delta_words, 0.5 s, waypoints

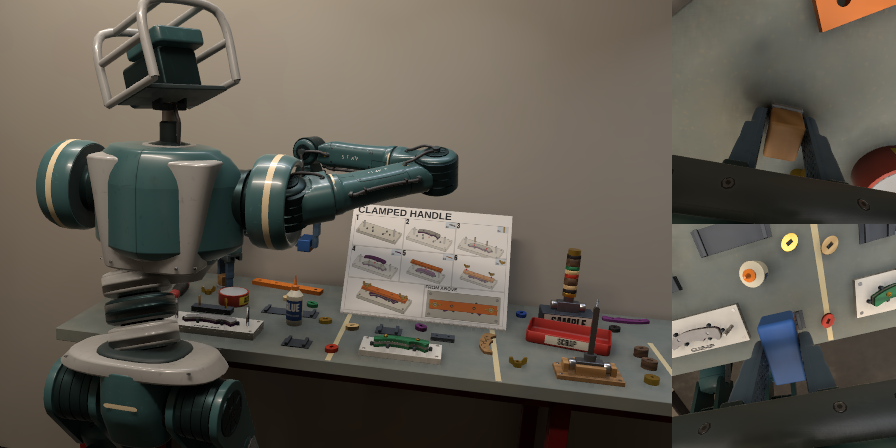R -49 361 1487, 0 100 1, 98 0 -20, 30. L -285 570 1822, 1 100 1, 59 0 -81, 34. Base. Camera 1388, 1 21 98, 100 -5 0

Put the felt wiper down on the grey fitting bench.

R right 0 close 9 L up 12 tipaway 0 open 13 B500500500
